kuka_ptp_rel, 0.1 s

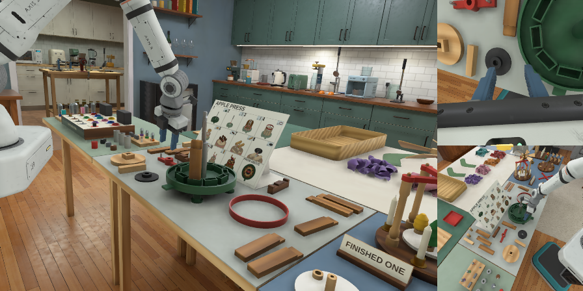R joints -10 35 116 44 34 -64, 524 171 156, -1 39 -92, 58 -75 -33, 43. Torso joints 533. Base. Camera 396 -820 428, 29 92 -26, 96 -28 7

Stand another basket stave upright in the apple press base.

PTP_REL {A1 -3.03, A2 2.61, A3 -4.27, A4 -6.17, A5 0.76, A6 10.18}
